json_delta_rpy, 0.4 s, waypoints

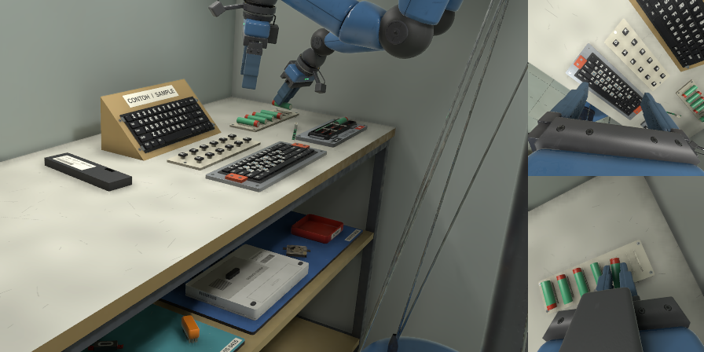R 599 -362 54, 55 -15 -82, -33 -94 -4, 17. L 503 132 204, 12 -4 -99, 43 -90 9, 94. Base. Camera -15 1369 443, 33 -89 -32, -93 -37 7

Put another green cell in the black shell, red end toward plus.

{"right": {"position": {"x": -72.8, "y": 5.1, "z": 24.7}, "rotation": {"roll": 5.2, "pitch": -1.8, "yaw": -24.9}, "grip": 0.12}, "left": {"position": {"x": -0.3, "y": 0.1, "z": 0.2}}, "base": {"forward": 0.0, "left": -0.1, "turn_left": 0.0}}
